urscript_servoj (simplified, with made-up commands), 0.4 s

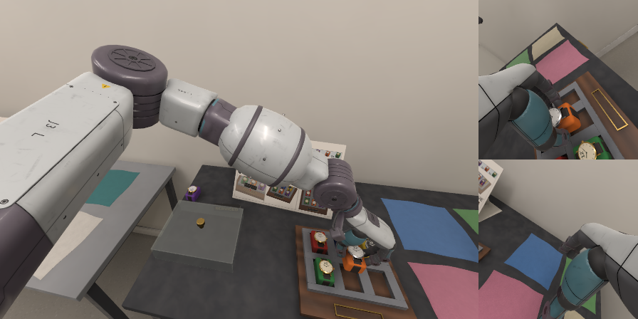R joints 13 146 -39 110 25 19 106, 538 -635 1179, 0 0 -100, 100 0 0, 119, tips 21 -13 152, 30 130 154, 6 130 155. L joints 122 12 -114 109 87 -29 7, 512 -243 986, 4 0 -100, 3 100 1, 41, tips 20 -25 153, 30 -86 154, 6 -87 154. Torso joints 501. Base. Head 10 35. Camera 189 15 1487, 81 14 -57, 17 -98 0
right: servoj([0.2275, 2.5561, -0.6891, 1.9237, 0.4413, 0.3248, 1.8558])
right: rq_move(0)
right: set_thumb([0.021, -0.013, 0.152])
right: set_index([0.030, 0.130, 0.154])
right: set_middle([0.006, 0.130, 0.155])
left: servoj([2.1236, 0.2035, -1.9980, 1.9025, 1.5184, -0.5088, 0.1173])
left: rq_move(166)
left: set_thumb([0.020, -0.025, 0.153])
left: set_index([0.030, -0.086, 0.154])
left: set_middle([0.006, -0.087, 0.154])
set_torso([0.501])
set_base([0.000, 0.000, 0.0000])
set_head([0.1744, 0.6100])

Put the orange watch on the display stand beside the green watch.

right: servoj([0.2342, 2.5574, -0.6911, 1.9246, 0.4417, 0.3273, 1.8556])
left: servoj([2.0843, 0.1435, -2.0265, 1.8783, 1.3356, -0.4863, 0.3077])
left: rq_move(198)
left: set_thumb([0.020, -0.036, 0.151])
left: set_index([0.030, -0.079, 0.152])
left: set_middle([0.006, -0.082, 0.153])
set_torso([0.499])
set_base([0.000, 0.000, 0.0002])
